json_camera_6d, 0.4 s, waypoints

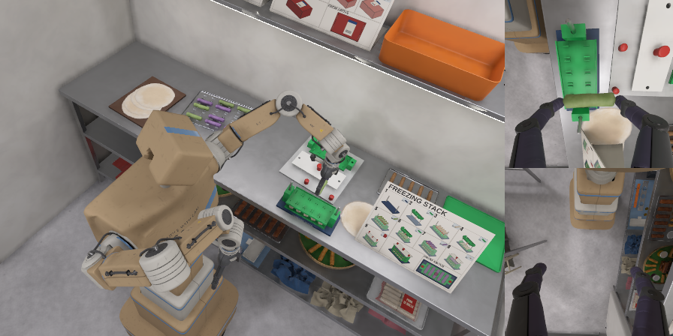R -82 327 1235, -9 62 78, 52 -63 57, 126, tips 0 -74 146, 0 74 147. L 291 72 1562, -9 62 78, 52 -63 57, 77, tips 0 48 146, 0 -45 147. Base. Camera 1414, 9 -62 -78
{"right": {"position": [-0.082, 0.327, 1.235], "rotation": [-0.846, -0.462, 0.266, 0.525, -0.632, 0.570], "gripper": 0.126, "thumb": [0.000, -0.074, 0.146], "index": [0.000, 0.074, 0.147]}, "left": {"position": [0.291, 0.072, 1.562], "rotation": [-0.846, -0.459, 0.270, 0.525, -0.633, 0.570], "gripper": 0.077, "thumb": [0.000, 0.048, 0.146], "index": [0.000, -0.045, 0.147]}, "base": [0.000, 0.000, 0.000]}

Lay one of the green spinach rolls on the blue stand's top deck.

{"right": {"position": [-0.083, 0.327, 1.235], "rotation": [-0.846, -0.462, 0.267, 0.525, -0.633, 0.569], "gripper": 0.126, "thumb": [0.000, -0.074, 0.146], "index": [0.000, 0.074, 0.147]}, "left": {"position": [0.290, 0.072, 1.562], "rotation": [-0.846, -0.459, 0.271, 0.525, -0.633, 0.569], "gripper": 0.061, "thumb": [0.000, 0.042, 0.146], "index": [0.000, -0.038, 0.147]}, "base": [0.050, -0.024, -0.001]}
